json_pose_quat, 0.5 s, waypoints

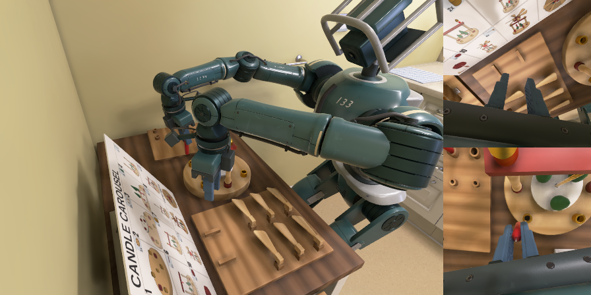R 564 -79 932, -22 -12 -97, -48 88 0, 13. L 512 231 982, 0 0 -100, -47 -88 0, 28. Base. Camera 563 660 1388, -13 -82 -55, -99 15 2
{"right": {"position": [0.564, -0.079, 0.932], "rotation": [0.123, 0.248, -0.960, 0.031], "gripper": 0.013}, "left": {"position": [0.512, 0.231, 0.982], "rotation": [0.001, -0.970, 0.243, -0.001], "gripper": 0.028}, "base": [0.000, 0.000, 0.000]}

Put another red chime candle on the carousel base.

{"right": {"position": [0.551, -0.063, 0.915], "rotation": [0.122, 0.236, -0.964, 0.028], "gripper": 0.008}}
